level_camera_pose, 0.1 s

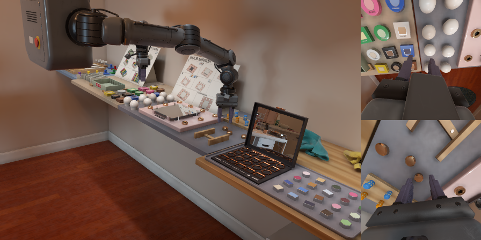R 232 491 1412, 0 100 0, -100 0 -1, 42. L -205 402 1829, 0 100 0, 36 0 -93, 42. Base. Camera 543, 2 33 94, 100 -5 0
R558623603500600500400500499042 L449600707500600500536500407042 B500500500

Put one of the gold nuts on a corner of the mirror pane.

R560624604501600500400501492042
